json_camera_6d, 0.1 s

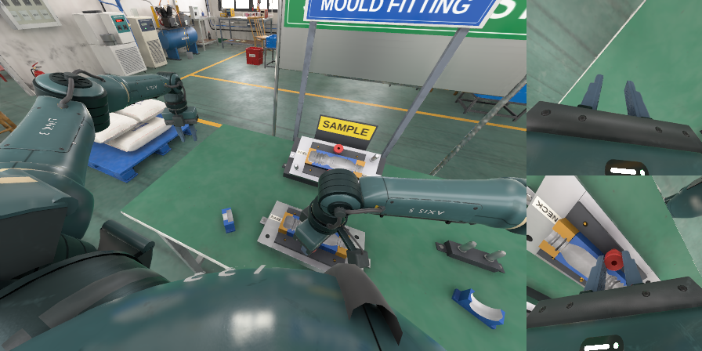R 118 171 434, -1 69 72, -79 43 -43, 27. L -301 -153 712, 0 69 73, 99 -8 7, 37. Base. Head 24 46. Camera 496, 0 -70 -72
{"right": {"position": [0.118, 0.171, 0.434], "rotation": [0.611, 0.577, -0.542, -0.791, 0.433, -0.432], "gripper": 0.027}, "left": {"position": [-0.301, -0.153, 0.712], "rotation": [-0.106, -0.721, 0.684, 0.994, -0.077, 0.072], "gripper": 0.037}, "base": [0.000, 0.000, 0.000], "head": [0.417, 0.798]}

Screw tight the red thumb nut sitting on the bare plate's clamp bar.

{"right": {"position": [0.118, 0.172, 0.433], "rotation": [0.160, 0.714, -0.681, -0.987, 0.102, -0.125], "gripper": 0.016}, "left": {"position": [-0.301, -0.153, 0.712], "rotation": [-0.106, -0.721, 0.684, 0.994, -0.077, 0.072], "gripper": 0.037}, "base": [0.000, 0.000, 0.000], "head": [0.417, 0.798]}
